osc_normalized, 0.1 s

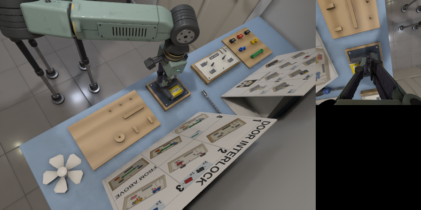R 703 347 85, 0 0 -100, -100 2 0, 6. Camera 979 96 642, -32 31 -90, 42 89 16

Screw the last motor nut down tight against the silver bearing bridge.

[-0.001, -0.001, -0.002, 0.000, 0.000, 0.000, 0.64]
